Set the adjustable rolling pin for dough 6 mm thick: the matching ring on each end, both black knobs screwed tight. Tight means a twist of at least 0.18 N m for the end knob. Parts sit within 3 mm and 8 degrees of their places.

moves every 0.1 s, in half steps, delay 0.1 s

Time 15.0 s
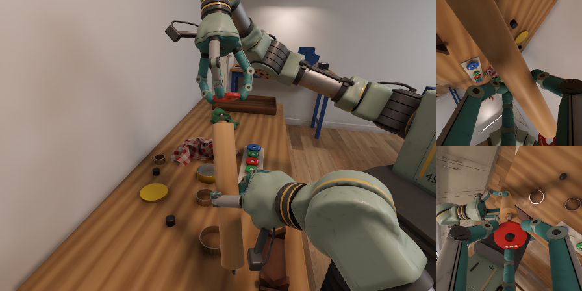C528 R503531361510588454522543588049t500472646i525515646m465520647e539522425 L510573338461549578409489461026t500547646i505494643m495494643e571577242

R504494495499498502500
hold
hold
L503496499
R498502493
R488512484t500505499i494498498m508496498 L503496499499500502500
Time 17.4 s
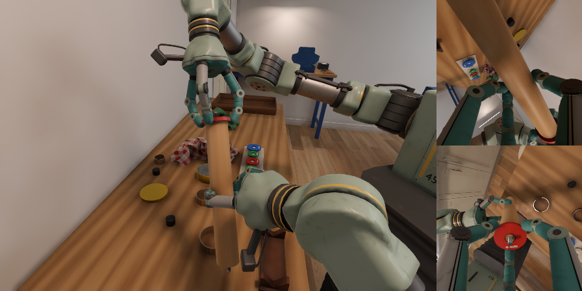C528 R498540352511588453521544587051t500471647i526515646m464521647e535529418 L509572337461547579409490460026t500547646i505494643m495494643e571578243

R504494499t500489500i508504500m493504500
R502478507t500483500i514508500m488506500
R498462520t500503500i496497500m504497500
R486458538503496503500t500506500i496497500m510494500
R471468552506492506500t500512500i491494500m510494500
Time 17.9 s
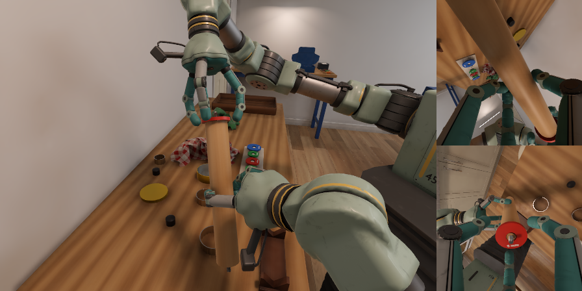C528 R497538353511588453521544587073t500458647i535521647m456525647e535527418 L509572338461547579409490461026t500547646i505494643m495494643e571577243

R458510554512488508500m511494500
R449556547515484511500t500503499i497499499m502499499
R445592541517482514500t500506498i493496498m507496498
R442608536519478514500t500501500i499500500m504497500
R443612534520476515500t500499501m503498501
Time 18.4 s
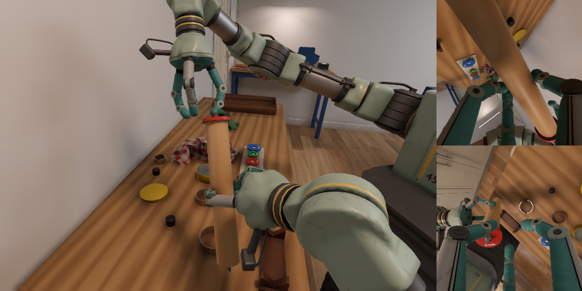C528 R489543363510591461511538592047t500471646i526515646m470518646e537522418 L509572338461547579409490461026t500547646i505494643m495494643e571577243

R448614532522474516500t500498501i501501501m499500501
R452614527524474516500t500499500i501501500m502499500
R455618521525474514500i501500500m502499500
R460620514525474514500e480558464
R466624508524474512500
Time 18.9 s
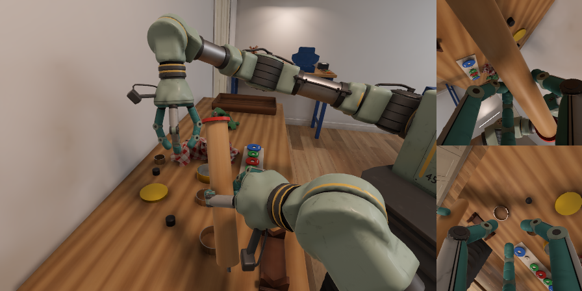C528 R477566370506597476491524597044t500470647i526515646m473515647e534530415 L509572338461547579409490461026t500547646i505494643m495494643e571577243

R472628502524474512500
R478628497522474509500
R485626493520476509500
R490618493517480505500
R495602494513484504500
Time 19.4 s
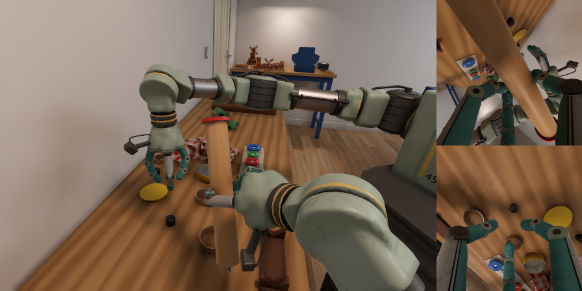C528 R470593371502600493472507596044t500470647i526515646m474515647e531542409 L509572338461547579409490461026t500547646i505494643m495494643e571577243

R499580496510490503500
R503548497505494504500
hold
hold
hold
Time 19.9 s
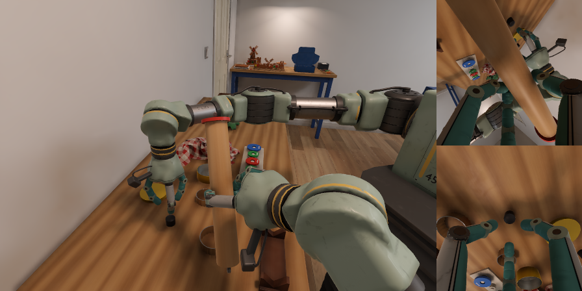C528 R469609371500600500465500594044t500470647i526515646m474515647e530551407 L509572337461547579409490461026t500547646i505494643m495494643e571577243

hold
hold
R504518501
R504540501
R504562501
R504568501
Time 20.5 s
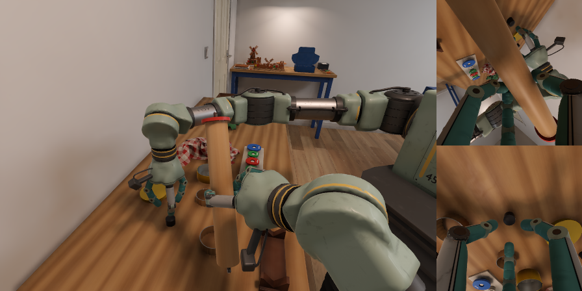C528 R469611371500600500465500594044t500470647i526515646m474515647e530552407 L509572337461547579409490461026t500547646i505494643m495494643e571577243

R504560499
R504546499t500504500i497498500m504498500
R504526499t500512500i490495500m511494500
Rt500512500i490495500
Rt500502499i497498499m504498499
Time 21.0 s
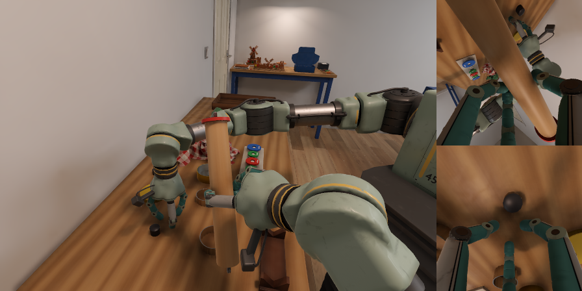C528 R469623371500600500465500594036t500475647i523513646m478513647e531559406 L509572337461547579409490461026t500547646i505494643m495494643e571577243

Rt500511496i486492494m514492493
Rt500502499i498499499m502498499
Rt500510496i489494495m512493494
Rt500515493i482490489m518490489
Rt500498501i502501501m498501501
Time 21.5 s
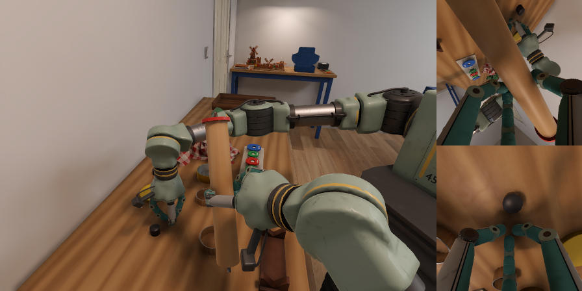C528 R469624371500600500465500594012t500485645i512507644m489506644e531559406 L509572338461547579409490461026t500547646i505494643m495494643e571577243

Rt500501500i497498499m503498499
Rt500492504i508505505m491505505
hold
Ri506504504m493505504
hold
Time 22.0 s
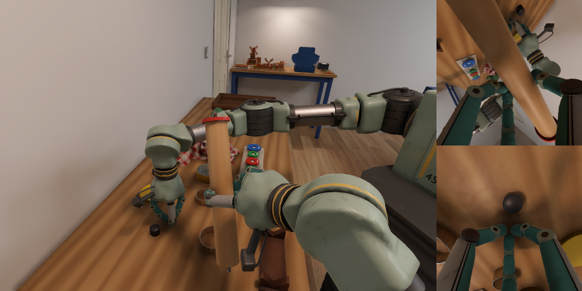C528 R469624371500600500465500594012t500485646i512507645m489506645e531559406 L509572337461547579409490461026t500547646i505494643m495494643e571577243

hold
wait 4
R506480500t500492500i508504500m492504500
R506462500t500487500i511507500m488507500
R504440499i510506500e494474492
R504428499e493470489
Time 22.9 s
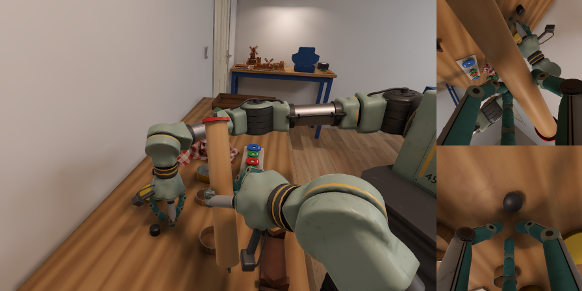C528 R469622371500600500465500594031t500476647i520511646m480511646e531558407 L509572337461547579409490461026t500547646i505494643m495494643e571577243

R504428499
R504438501
R504458499
R504476499
hold
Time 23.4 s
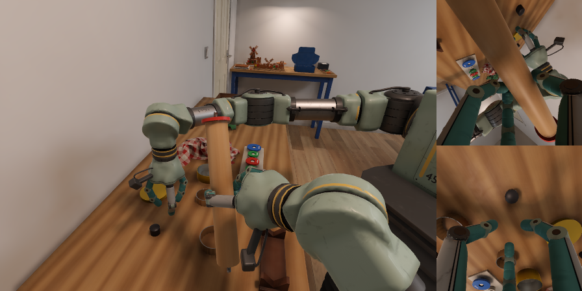C528 R469610371500600500465500594044t500470646i526515647m474515646e530552407 L509572337461547579409490461026t500547646i505494643m495494643e571577243

R504494499
hold
hold
B503499504
B511495513
B518491522
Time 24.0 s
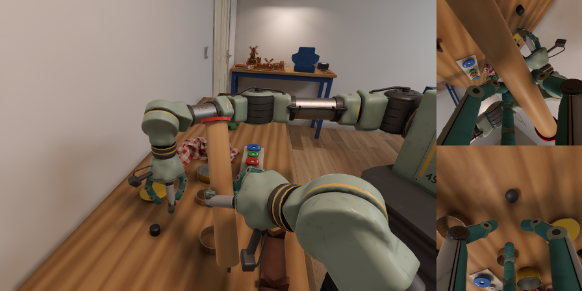C528 R469608371500600500465500594044t500470646i526515647m474515646e530551407 L509572337461547579409490460026t500547646i505494643m495494643e571577243

B520490524
B512494515
hold
hold
hold
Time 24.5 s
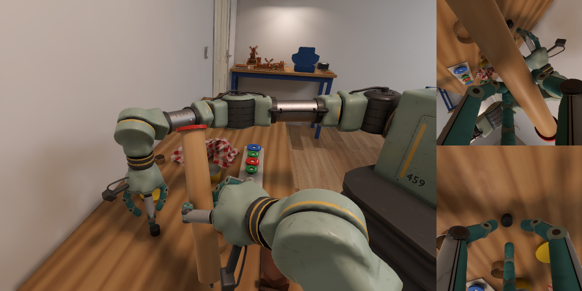C528 R458610362501600500459500591044t500470646i526515647m474515646e519551402 L499573331457547577411491455026t500547646i505494643m495494643e569577240

hold
hold
hold
hold
hold
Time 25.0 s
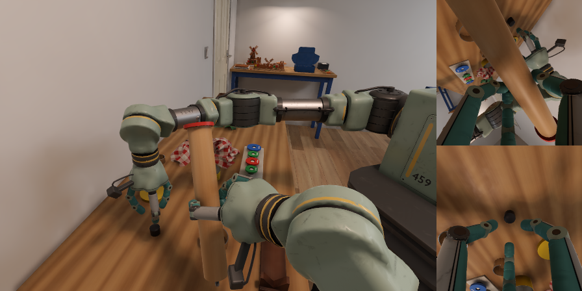C528 R460609362500600500459500591044t500470646i526515647m474515646e519551402 L501572331456547577411490455026t500547646i505494643m495494643e570577240

hold
hold
hold
hold
R503520499
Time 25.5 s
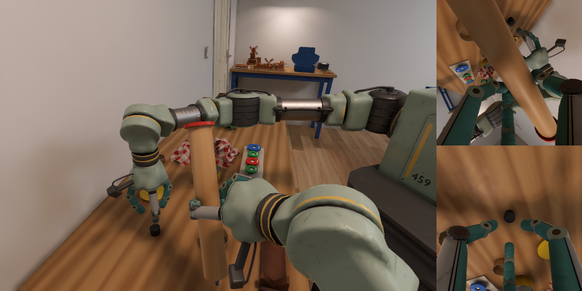C528 R460608362500600500460500591044t500470646i526515647m474515646e519551402 L502572331456547577411490455026t500547646i505494643m495494643e569577240

R503542499
R503562499
R503568499
R503562499
R504548499t500504500i496498500m503498500
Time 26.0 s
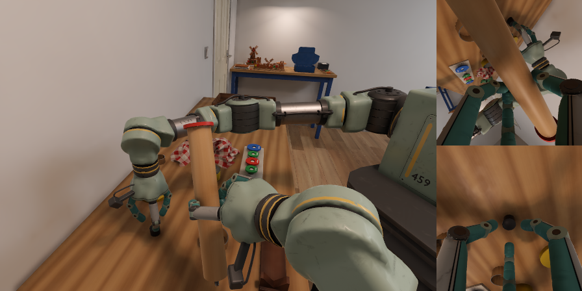C528 R460617362500600500460500591044t500470646i526515647m474515646e519556401 L502572331456547577411490455026t500547646i505494643m495494643e569577240

R504528499t500512500i490494500m510494500
Rt500512500i490494500
Rt500502499i497498499m503498499
Rt500510495i486492493m513492493
Rt500518491i477487486m522487487
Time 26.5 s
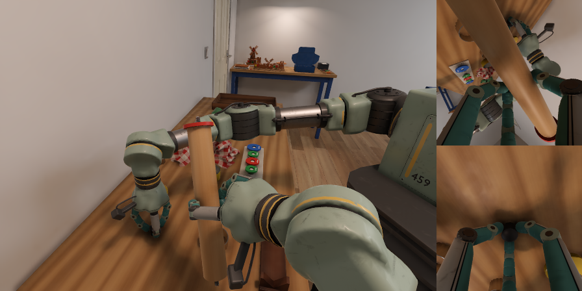C528 R460624362500600500459500591025t500480647i518511647m481511647e520560400 L502572331456547577411490455026t500547646i505494643m495494643e569577240

Rt500524487i470483479m529483480
Rt500523487i471483479m529484480
Rt500523487
Rm529484480
hold
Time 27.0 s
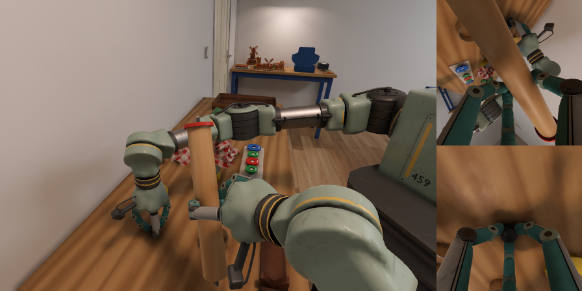C528 R460624362500600500459500591020t500482645i515509645m484509645e520560400 L502572331456547577411490455026t500547646i505494643m495494643e569577240

hold
R504480499
R504460499
R506430502498494499500
R511406506494488498500
R519382512488480498500
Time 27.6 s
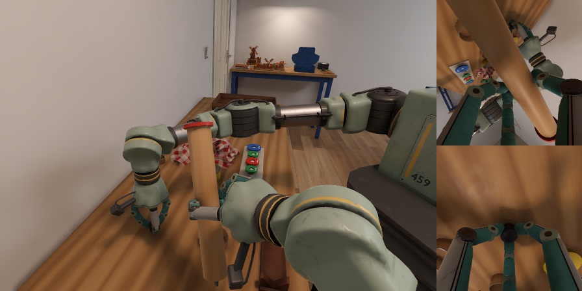C528 R460621362500600500459500591020t500482645i515509645m484509645e520557401 L502572331456547577411490455026t500547646i505494643m495494643e569577240

R529370520482474496500
R536364526480468498500
R541362528478464497500e510442554
R543362522475462498500e515444551
R548364513473460498500
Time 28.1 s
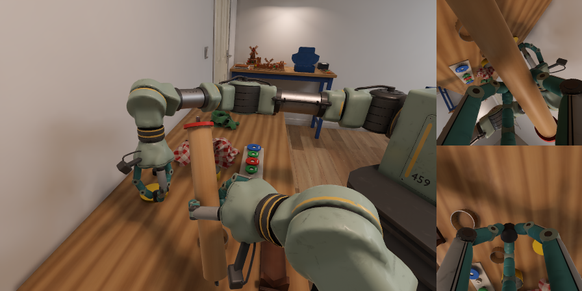C528 R464594366502599489443511582020t500482645i515509645m484509645e521544413 L502572331456547577411490455026t500547646i505494643m495494643e569577240

R550364501473460500500
R552366494472460502500
R555366484472460504500
R558368476472462504500
R558370470473462506500
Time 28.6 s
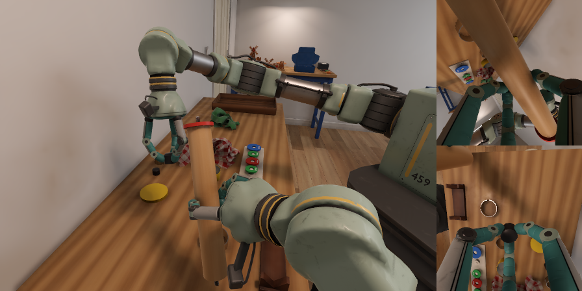C528 R474567366508596471423524559020t500482645i515509645m484509645e525533422 L502572331456547577411490455026t500547646i505494643m495494643e569577240

R560372464473466506500
R558376462477468507500
R557384459479472506500
R549400463484478505500
R539422470486486504500e500474479
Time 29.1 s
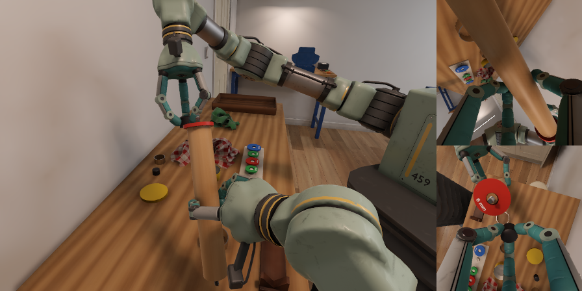C528 R485542359512590457410528534020t500482645i515509645m484509645e528522423 L502572331456547577411490455026t500547646i505494643m495494643e569577240

R527450481i472482479m528483480
R516474490496496501500
hold
hold
hold
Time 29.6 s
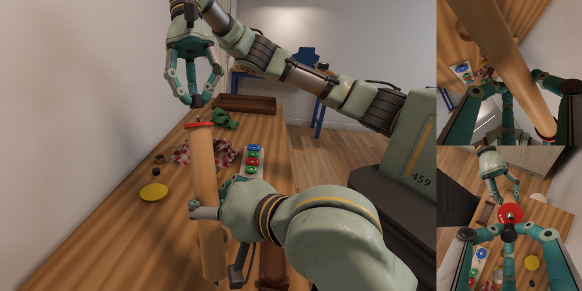C528 R490532355514587453408529526020t500482645i515509645m484509645e528518421 L502572331456547577411490455026t500547646i505494643m495494643e569577240

hold
hold
R503498497
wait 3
R505504483
R508510469502500501500
R509518465
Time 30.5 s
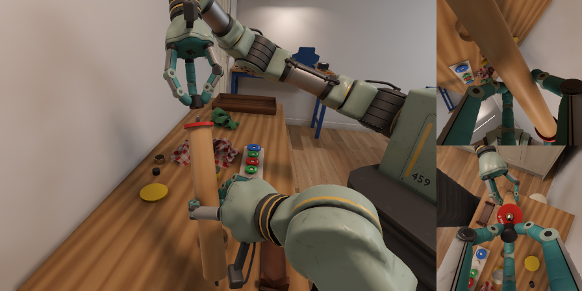C528 R490532354514587452408529526020t500482645i515509645m484509645e528518420 L502572331456547577411490455026t500547646i505494643m495494643e569577240

R508518469
R507518479
R507514485
R507512492
R507510492
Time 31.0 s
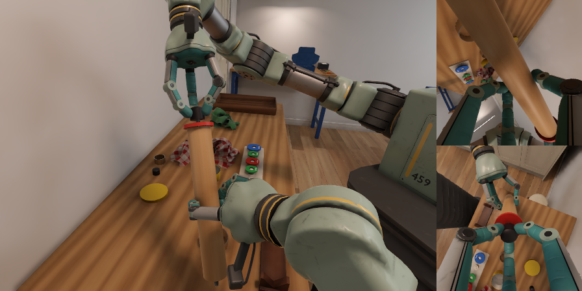C528 R491536349514587453408528526020t500482645i515509645m484509645e526521418 L502572331456547577411490455026t500547646i505494643m495494643e569577240

hold
hold
hold
hold
R505500497504524487500
R505500497508550473500
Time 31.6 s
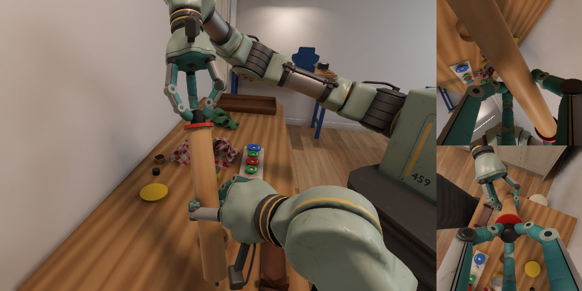C528 R491537348513587453408528526020t500482645i515509645m484509645e526522418 L502572331456547577411491455026t500547646i505494643m495494643e570577240

R505502497512580456500
R505502497515600446500
R504502499518614438500e492518487
R504502499519620435500
R505500497519622435500
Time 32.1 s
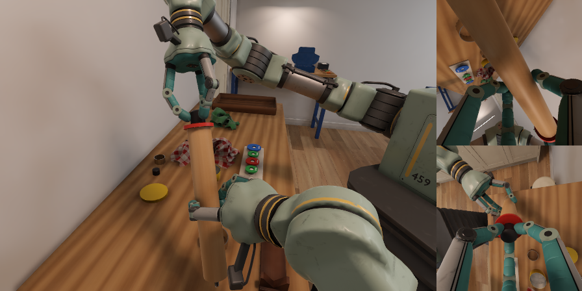C528 R491537349514587453437544563020t500482645i515509645m484510645e526524418 L502572331456547577411491455026t500547646i505494643m495494643e570577240

R505500497519622435500
R505500497519620435500
R505502497519620435500e489518482
R505500497519620435500i472482480m527482481
R506502495519622435500
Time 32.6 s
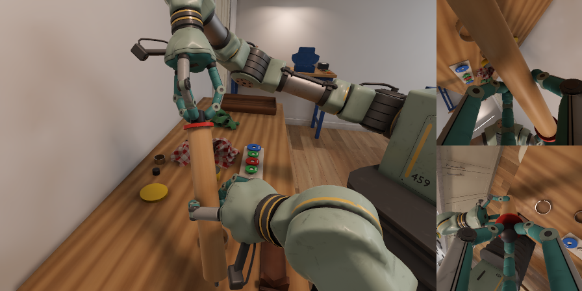C528 R491537349514587453535540584020t500482645i515509645m484510645e525526417 L502572331456547577411491455026t500547646i506494643m495494643e569578240

R506502495519622435500
R506500495519622435500
R505500497521620435500
R505500497519620433500e495506488
R505500497519620435500
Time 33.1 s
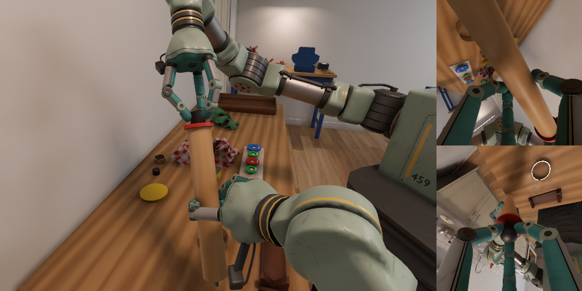C528 R491537349513587453596500527020t500482645i516508645m484509645e523530415 L502572331456547577411491455026t500547646i506494643m495494643e569578240

R504500495519622435500e498500493
R504502495521622435500
R504502495521622435500e500502494
R506500495519622435500
R506500495519620435500e498500493
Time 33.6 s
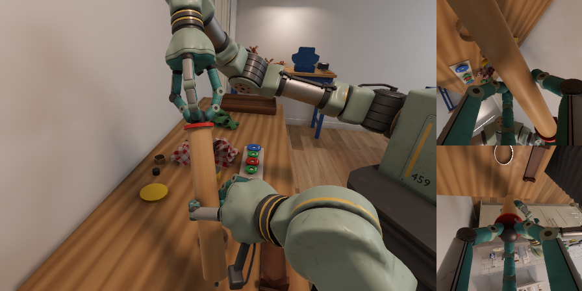C528 R491537349514587453580463454020t500482645i516508645m485509645e523530414 L502572331456547577411491455026t500547646i506494643m495494643e569578240

R503500497519620435500
R503500497519620435500t500524486i472483480m526481481e498498493
R503502497519622435500
R503502497521620435500t500519490i478487486m520485487e497500491
R503502497519608441500t500506497i492495496m508495496
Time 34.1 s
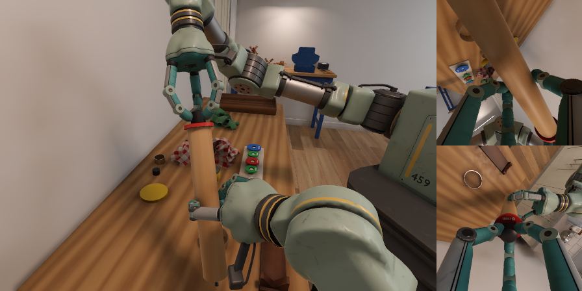C528 R491537348514587453498452412020t500482645i516508645m484509645e523530414 L502572331456547577411491455026t500547646i506494643m495494643e569578240

R504500495516592450500t500499500i501500500m500501500
R506502495510562468500t500498500i502501500m499501500
Rt500498500i502502500m497501500
R505500497t500497500i502502500m497501500
hold
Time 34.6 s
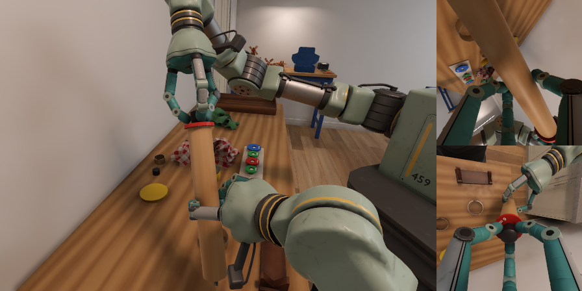C528 R491538348513587453431475433026t500479645i518510646m483511645e523531413 L502572331456547577411490455026t500547646i505494643m495494643e569577240

hold
Rt500499500i502502500m498501500
R504496499498486508500t500498501m498501501
R504496499494464519500i502502501m498501501
R504498499489434534500t500498501i502501501m498501501
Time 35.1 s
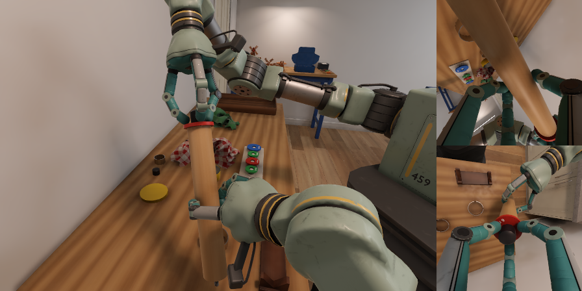C528 R491538348513587453432474431033t500475646i521512646m479512646e523531413 L502572331456547577411490455026t500547646i505494643m495494643e569577240

R504498499486408550500
R502498501483390560500
R502496501482382563500
R504496501481378565500
R504496499481378565500
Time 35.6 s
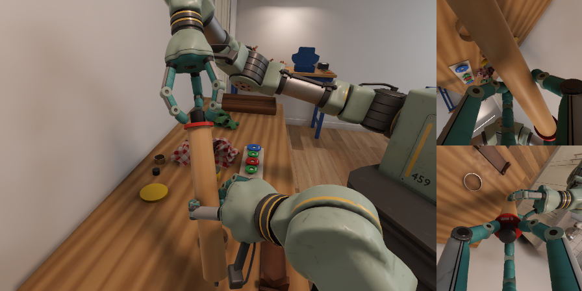C528 R491538348514587453502453412036t500474647i522513646m478513646e524528415 L502572331456547577411490455026t500547646i505494643m495494643e569577240

R504498499481378565500
R504496499481378565500
R504498499481378565500
R504496499479378567500
R504498499481378565500
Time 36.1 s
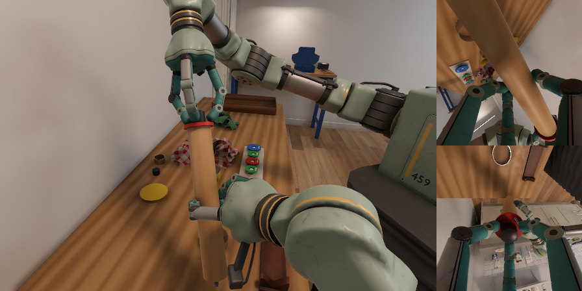C528 R491538348514587453583464458036t500474647i522513646m478513646e525525417 L502572331456547577411490455026t500547646i505494643m495494643e569577240

R504496501481378565500
R502496501481378565500e503492497
R503496499481378565500
R503498499481378567500
R504496499481378567500
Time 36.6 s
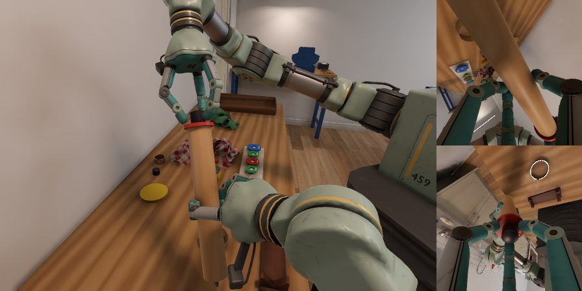C528 R491538349514587453591508541036t500474647i522513646m478513646e526522418 L502572331456547577411490455026t500547646i505494643m495494643e569577240

R504496499481378565500
R504498499481378565500
R504498499481376565500
R504498499481376565500
R504496499481376565500t500505500i496498500m503498500
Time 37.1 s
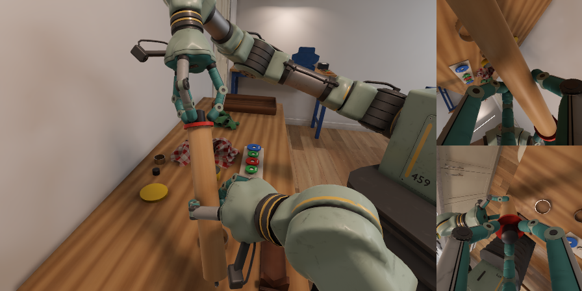C528 R491538349514587453517544588036t500474647i522513646m478513646e527520419 L502572331456547577411490455026t500547646i505494643m495494643e569577240

R504496501479378565500
R504496501481386561500t500505500i496498500m503498500
R504496501482398555500t500505500i496498500m504498500
R504496499487422542500t500504500i496498500m503498500
R503498499494454525500m501499500
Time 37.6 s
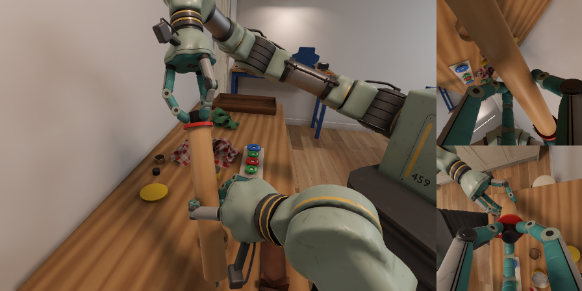C528 R491537349514587453433543560025t500481647i518511647m481511647e528518420 L502572331456547577411490455026t500547646i505494643m495494643e569577240

Rt500509496i489493494m511494495
R503498497499494504500t500517491i479486487m522489488
Rt500518490i478485485m524489486
Rt500515492i480487487m521491488
R504496499501504498500t500514493i482487489m519492490
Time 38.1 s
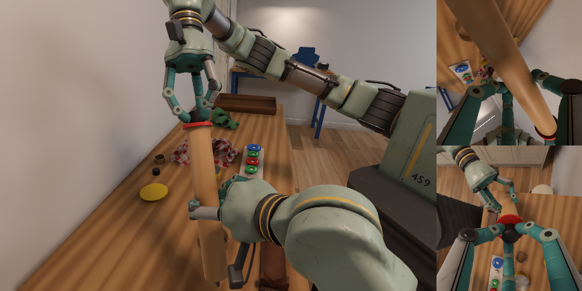C528 R491538349514587453422539549020t500483646i516510646m483508646e528518420 L502572331456547577411490455026t500547646i505494643m495494643e569577240

R504496499504524487500
R504498499508550473500m519493490
R504498499513580458500i482488489e491512489
R504498499517602447500t500513493
R504498499518614438500
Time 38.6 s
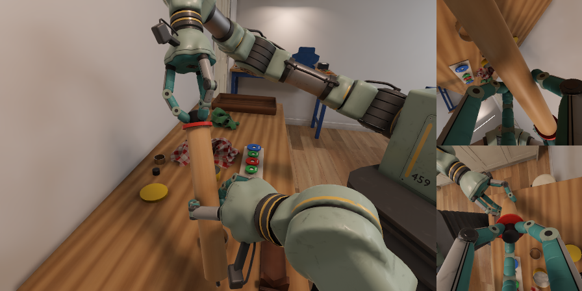C528 R491538349514587453447546571021t500483646i518509646m485510646e528519420 L502572331456547577411490455026t500547646i505494643m495494643e569577240

R505498497518620437500i479489488m517490490
R505496497519620435500t500514493i478489487
R505496497519622435500t500515492i477489486m518489489
R505496497519622435500i476488486
R504498499521622435500
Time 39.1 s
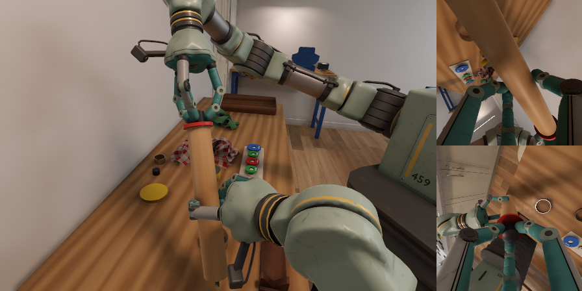C528 R491538349514587453538540584021t500483646i518509646m485510645e527521420 L502572331456547577411490455026t500547646i505494643m495494643e569577240

R504498499521620435500
R503496499519620435500
R503496499519622435500
R504496499519622435500
R504496499521622435500
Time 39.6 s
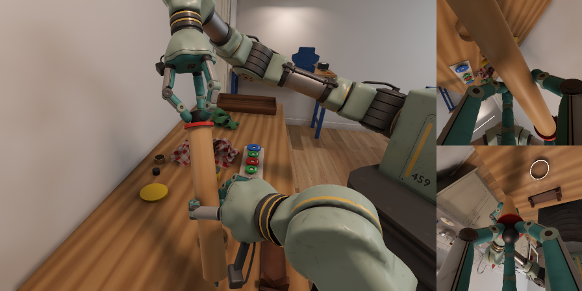C528 R491538349514587453597498525020t500483646i517509646m485510645e526522419 L502572331456547577411490455026t500547646i505494643m495494643e569577240

R504498499521622435500e490516484
R505498497519622435500
R505498497518622437500i476489485
R504498499518620437500
R504498499521620435500
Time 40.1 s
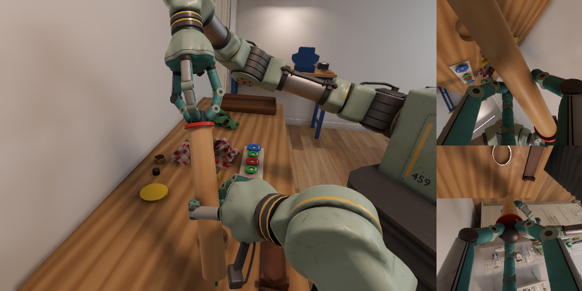C528 R491538349514587453571458444020t500483646i517509646m484509645e525526418 L502572331456547577411490455026t500547646i505494643m495494643e569577240

R504496499521620435500t501516492i476488485m519489488
R504496499519622435500
R503496497519622435500
R503498499519622435500
R503498499519622435500e490520478
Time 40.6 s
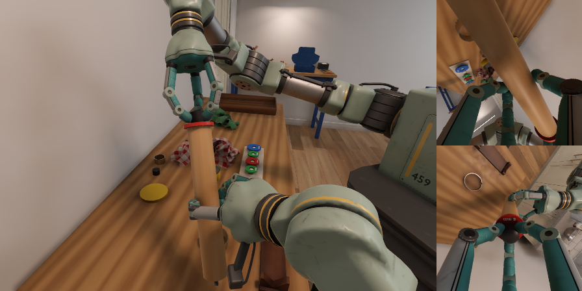C528 R491538349514587453493453412020t500483646i517509646m484509645e524528416 L502572331456547577411490455026t500547646i505494643m495494643e569577240

R504498499520618437500t500512494i481491490m515492492
R504496499518608443500t500504498i493497497m505497498
R505496497516590450500t500499500i501500500m499500500
R505496497510562468500t500498500i502501500m498501500
Rt500497500i502502500m497501500
